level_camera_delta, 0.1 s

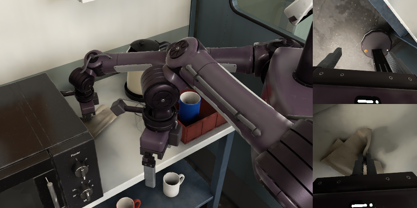R -255 837 931, -6 97 22, -31 -22 92, 7. L 10 574 486, 1 100 0, 32 0 95, 110. Camera 866, 0 64 77, 100 -1 0

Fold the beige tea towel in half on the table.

R499496502500499501498 L500500500
